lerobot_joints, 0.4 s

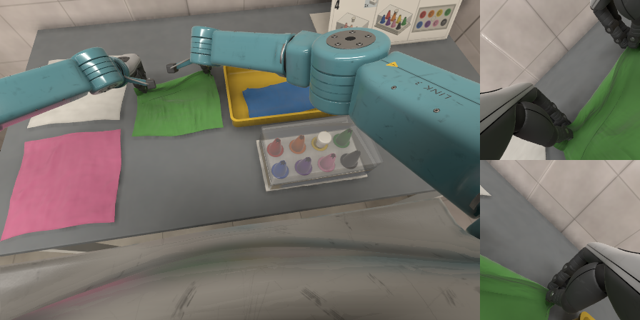R joints 75 -4 -97 43 31 -50 76, 660 12 36, 17 0 -99, 99 -1 17, 0, tips 16 34 124, 22 46 124, 5 44 124. L joints 71 35 -90 81 29 -49 70, 616 195 30, 12 0 -99, -99 2 -12, 0, tips 16 -38 125, 21 -50 126, 5 -48 125. Torso joints 333. Base. Head -9 66. Camera 118 -9 545, 40 -6 -91, -15 -99 0
{"right_j1.pos": 75.4, "right_j2.pos": -4.5, "right_j3.pos": -96.8, "right_j4.pos": 43.3, "right_j5.pos": 30.8, "right_j6.pos": -49.5, "right_j7.pos": 76.5, "right_grip.pos": 0, "right_thumb_x.pos": 16.5, "right_thumb_y.pos": 34.1, "right_thumb_z.pos": 123.9, "right_index_x.pos": 21.6, "right_index_y.pos": 46.2, "right_index_z.pos": 124.3, "right_middle_x.pos": 4.6, "right_middle_y.pos": 44.3, "right_middle_z.pos": 124.3, "left_j1.pos": 71.1, "left_j2.pos": 35.3, "left_j3.pos": -89.9, "left_j4.pos": 81.5, "left_j5.pos": 28.7, "left_j6.pos": -49.5, "left_j7.pos": 69.6, "left_grip.pos": 0, "left_thumb_x.pos": 15.7, "left_thumb_y.pos": -38.0, "left_thumb_z.pos": 125.2, "left_index_x.pos": 21.3, "left_index_y.pos": -50.0, "left_index_z.pos": 125.6, "left_middle_x.pos": 5.2, "left_middle_y.pos": -47.8, "left_middle_z.pos": 125.4, "t1.pos": 333.1, "forward.pos": 0.0, "left.pos": 0.0, "turn_left.pos": 0.0, "pan.pos": -8.6, "tilt.pos": 65.8}

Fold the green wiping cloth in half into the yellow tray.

{"right_j1.pos": 74.3, "right_j2.pos": -5.5, "right_j3.pos": -95.5, "right_j4.pos": 40.7, "right_j5.pos": 29.4, "right_j6.pos": -48.4, "right_j7.pos": 75.5, "right_grip.pos": 0, "right_thumb_x.pos": 19.0, "right_thumb_y.pos": 63.1, "right_thumb_z.pos": 111.5, "right_index_x.pos": 18.1, "right_index_y.pos": 28.8, "right_index_z.pos": 115.0, "right_middle_x.pos": 4.9, "right_middle_y.pos": 38.1, "right_middle_z.pos": 119.7, "left_j1.pos": 70.9, "left_j2.pos": 35.0, "left_j3.pos": -89.8, "left_j4.pos": 80.7, "left_j5.pos": 28.3, "left_j6.pos": -48.8, "left_j7.pos": 69.8, "left_grip.pos": 0, "left_thumb_x.pos": 19.1, "left_thumb_y.pos": -70.6, "left_thumb_z.pos": 109.4, "left_index_x.pos": 18.9, "left_index_y.pos": -29.0, "left_index_z.pos": 115.2, "left_middle_x.pos": 5.1, "left_middle_y.pos": -38.9, "left_middle_z.pos": 119.6, "t1.pos": 333.3, "forward.pos": 0.0, "left.pos": -0.1, "turn_left.pos": 0.0, "pan.pos": -8.6, "tilt.pos": 65.8}
